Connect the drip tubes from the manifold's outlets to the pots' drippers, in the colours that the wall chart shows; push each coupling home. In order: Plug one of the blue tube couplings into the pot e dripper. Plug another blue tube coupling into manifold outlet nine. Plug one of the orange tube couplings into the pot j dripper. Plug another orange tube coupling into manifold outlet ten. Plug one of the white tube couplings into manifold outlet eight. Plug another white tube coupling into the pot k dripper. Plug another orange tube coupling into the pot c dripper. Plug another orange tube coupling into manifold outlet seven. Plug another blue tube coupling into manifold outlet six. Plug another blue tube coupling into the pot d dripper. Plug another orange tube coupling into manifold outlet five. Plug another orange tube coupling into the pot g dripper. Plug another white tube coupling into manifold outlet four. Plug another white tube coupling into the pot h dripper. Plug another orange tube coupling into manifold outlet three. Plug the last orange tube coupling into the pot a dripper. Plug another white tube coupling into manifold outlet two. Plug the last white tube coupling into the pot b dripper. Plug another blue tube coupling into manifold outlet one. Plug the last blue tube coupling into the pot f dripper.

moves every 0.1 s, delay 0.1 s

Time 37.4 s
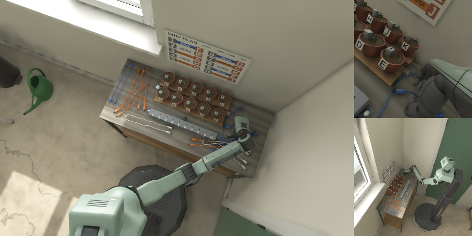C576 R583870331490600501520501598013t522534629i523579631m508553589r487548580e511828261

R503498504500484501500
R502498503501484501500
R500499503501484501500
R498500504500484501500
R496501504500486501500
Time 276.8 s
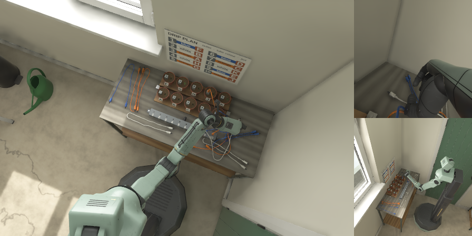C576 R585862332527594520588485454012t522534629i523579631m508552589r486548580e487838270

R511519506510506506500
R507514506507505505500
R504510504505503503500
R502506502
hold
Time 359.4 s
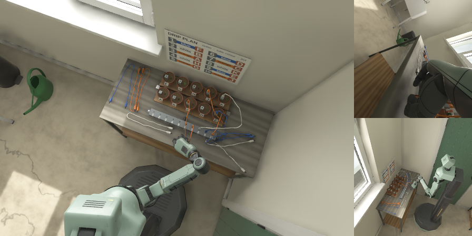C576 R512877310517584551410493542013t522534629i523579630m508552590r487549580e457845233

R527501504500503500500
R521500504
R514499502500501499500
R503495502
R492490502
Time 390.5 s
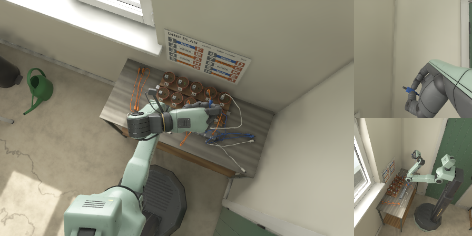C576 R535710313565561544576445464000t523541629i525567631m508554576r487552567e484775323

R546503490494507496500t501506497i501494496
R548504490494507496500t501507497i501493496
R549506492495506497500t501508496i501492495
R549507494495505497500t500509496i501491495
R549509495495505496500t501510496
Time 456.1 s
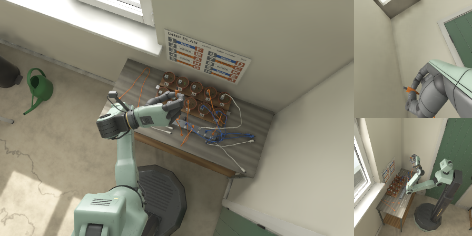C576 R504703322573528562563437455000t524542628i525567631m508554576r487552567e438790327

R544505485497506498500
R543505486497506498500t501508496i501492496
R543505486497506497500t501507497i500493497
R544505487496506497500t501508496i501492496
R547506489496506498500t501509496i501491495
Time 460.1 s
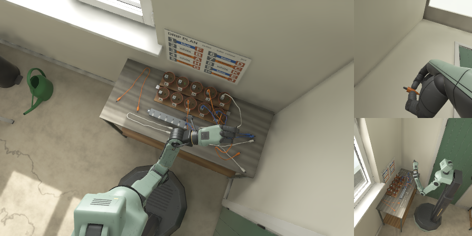C576 R561772302595530499530405496000t523542629i525567631m508554576r487552567e473854261

R462537498487499503500
R464538500486499503500
R466540503485498504500
R469541506483497504500
R471541509482496505500
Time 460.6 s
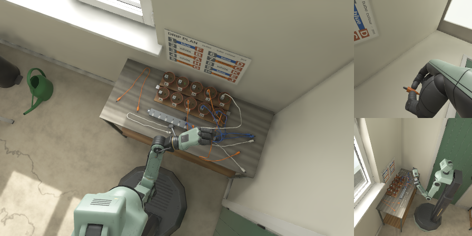C576 R541793302594533494534409523000t523542629i525567631m508554576r487552567e455860239

R473540511483496505500
R475539514483495505500
R476539515483495505500
R477538516483495504500
R478537517482495504500
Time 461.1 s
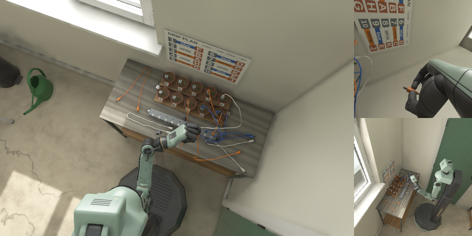C576 R526815308592537490536424554000t523542629i525567631m508554576r487552567e450860223

R480536518482494504500
R480536519483494504500
R481536520483494503500
R481535522483493503500
R482534523483493503500
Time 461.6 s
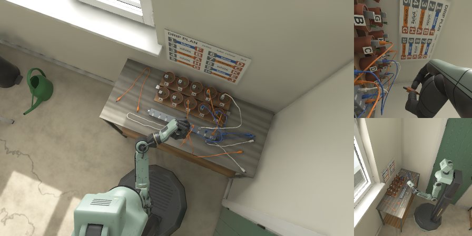C576 R515835319592538487532448579000t523542629i525567631m508554576r487552567e451860220

R484533524484493503500
R486532525484492502500
R488531525484492502500
R491528523486493501500
R493524522488494501500
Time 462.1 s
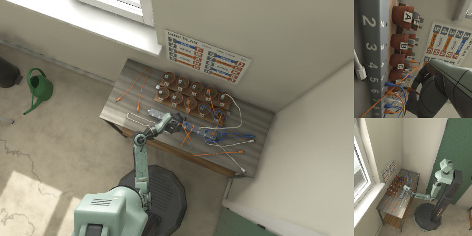C576 R506854334593536488520479596000t523542629i525567631m508554576r487552567e452860228

R495519517490495501500
R497513512493496501500
R499507506
R500502502t501508496
Rt501505498i501494497
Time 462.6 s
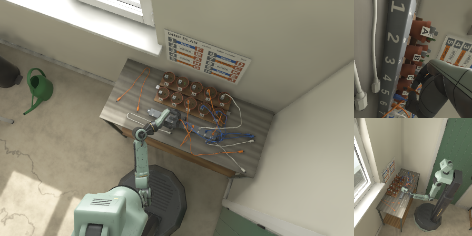C576 R505860339593535489515490598000t523542629i525567631m508554576r487552567e452860232

Rt500504498i500495497
R500500500
R501503500
R502507499500500501500
R502510499
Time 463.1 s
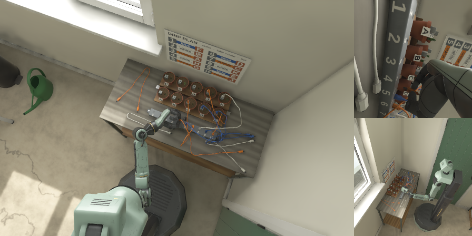C576 R505861339593536489515490598000t523541629i525567631m508554576r487552567e452860232

R501511500
R501509500
R501507499
R500504499
R500502500
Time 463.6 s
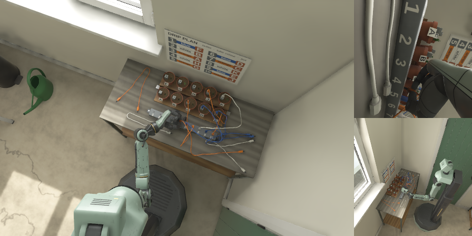C576 R506866339593536489516490598000t523541629i525567631m508554576r487552567e452860231

hold
Rt501505498i501495497
Rt501507497i501493496r500500501
R498501501t502513494i503488493m500500502r500499502
R497500501t503520489i504482488
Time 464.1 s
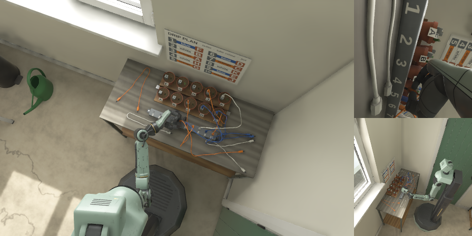C576 R506866339593536489515490598000t523541628i525567631m508554576r487552567e452860231

R498500501t504525485i505477483m500500501
R498501501m500500499r500501499
Rt505526485i505476483
hold
R500502501
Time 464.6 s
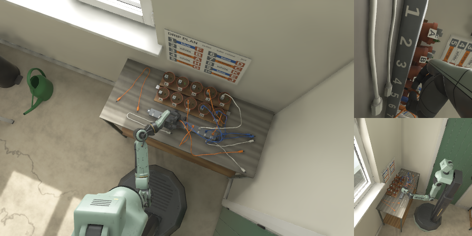C576 R505866339593536489515490598000t522542629i525566631m508554576r487552568e452860231

R500504501
R500508500
R500511499
R500513499
R500516499
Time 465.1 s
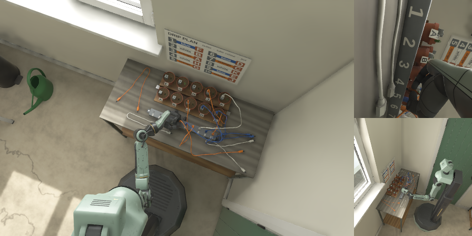C576 R505868339593536489515489598000t521543629i524567632m508554576r487552568e452860230

R500515499t505525485
hold
hold
R501509498
hold
R501506500
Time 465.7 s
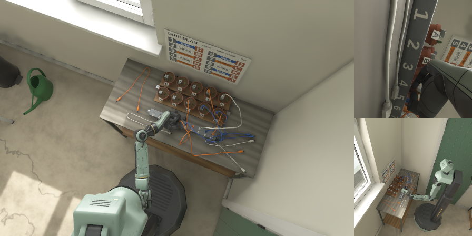C576 R505869339593536490515489598000t520543628i524567632m508554576r487552568e452860230

R500503501t505521488i505478485
R500502502t502509496i502490495
Rt500500499i500500501
Rt500500499i500501500
Rt500500499
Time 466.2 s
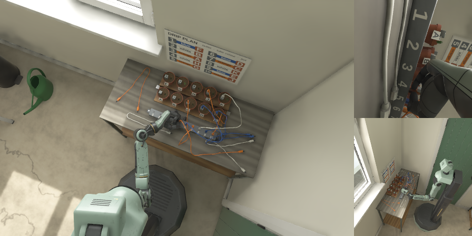C576 R505870340592537489515490598000t519542629i524567632m508554576r487552568e452861231

Rt501499500i500501499
R501501500t501498500i500502499
Rt501494500i499508499m500499503r500499502
Rt502492500i499509499m500499507r500498506
Rt502495501i499505500m500498509r500499506
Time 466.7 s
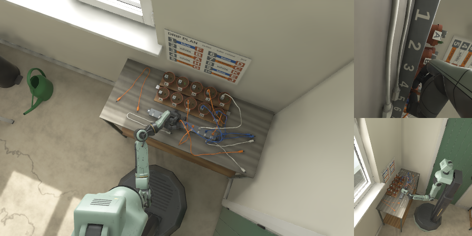C576 R505870340593536489515490598006t520538628i524573631m508553578r487551569e452860230

Ri500502500m500500507r500499507
R497498500t501499501i500502500m500500506r500499506
R493495501t501500500r500498505
R488491502m500500503
R485488502
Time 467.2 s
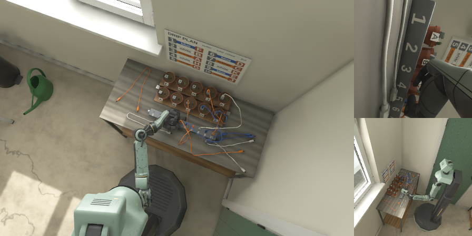C576 R503869340593536489515490598012t522534629i523579631m508552588r487549579e452860231

R486488501
R488490501
R493494501
hold
hold
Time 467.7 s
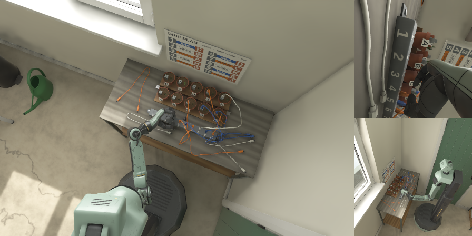C576 R497864341593536489515490598012t523534629i523579631m508552589r487548579e452860233

R500500500
R500496500e500496500
R500488500e500489500
R500481500e500482500
R500477500e500479501
R500476500e500479501
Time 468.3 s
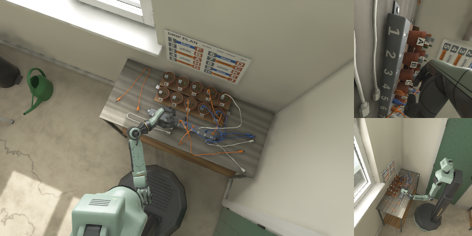C576 R497859341593536489515490598012t523534629i523579631m508552589r487548579e451856233

R500478500e500480500
R500483500e500480499
R500492500e500486498
hold
hold
